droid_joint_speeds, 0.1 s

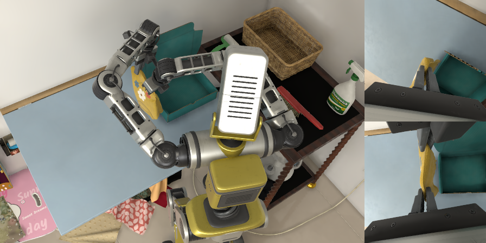R joints 118 -16 -90 76 -82 78 63, 374 210 235, 32 20 -93, 51 -86 -1, 7. L joints 122 35 -112 82 -72 103 -103, 483 246 235, -6 23 -97, 58 -78 -22, 7. Torso joints 320. Base. Camera -592 379 1460, 54 -17 -82, -21 -98 7

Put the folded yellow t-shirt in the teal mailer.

[-0.11, 0.03, -0.12, 0.14, -0.11, -0.12, 0.10, 1.00, -0.10, 0.02, -0.02, 0.04, -0.07, -0.11, 0.02, 0.95, 0.000, 0.000, 0.000, 0.00]
